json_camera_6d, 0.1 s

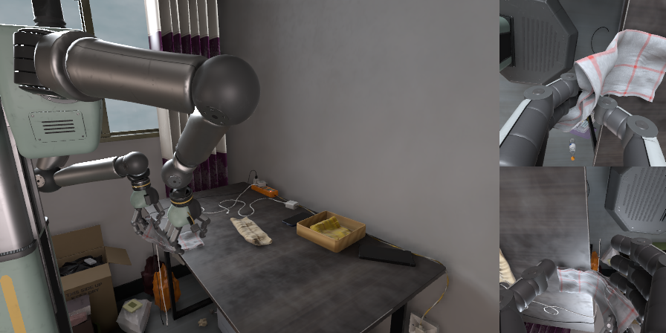R -176 215 809, 2 85 53, -82 32 -47, 59, tips 0 -39 145, 23 37 146, 0 37 147, -23 37 146. L -345 211 967, 12 95 29, 83 -26 50, 0, tips 0 11 146, 23 4 145, 0 -6 149, -23 -39 146. Base. Camera 1255, -4 -97 -23
{"right": {"position": [-0.176, 0.215, 0.809], "rotation": [0.566, 0.428, -0.705, -0.824, 0.319, -0.469], "gripper": 0.059, "thumb": [0.000, -0.039, 0.145], "index": [0.023, 0.037, 0.146], "middle": [0.000, 0.037, 0.147], "ring": [-0.023, 0.037, 0.146]}, "left": {"position": [-0.345, 0.211, 0.967], "rotation": [-0.550, -0.176, 0.816, 0.826, -0.260, 0.501], "gripper": 0.000, "thumb": [0.000, 0.011, 0.146], "index": [0.023, 0.004, 0.145], "middle": [0.000, -0.006, 0.149], "ring": [-0.023, -0.039, 0.146]}, "base": [0.000, 0.000, 0.000]}

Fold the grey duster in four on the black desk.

{"right": {"position": [-0.176, 0.214, 0.809], "rotation": [0.566, 0.427, -0.705, -0.824, 0.319, -0.469], "gripper": 0.060, "thumb": [0.000, -0.040, 0.145], "index": [0.023, 0.038, 0.146], "middle": [0.000, 0.038, 0.147], "ring": [-0.023, 0.038, 0.147]}, "left": {"position": [-0.346, 0.210, 0.967], "rotation": [-0.550, -0.174, 0.817, 0.826, -0.260, 0.501], "gripper": 0.000, "thumb": [0.000, 0.002, 0.142], "index": [0.023, 0.003, 0.146], "middle": [0.000, 0.004, 0.145], "ring": [-0.023, -0.038, 0.146]}, "base": [0.000, 0.000, 0.000]}
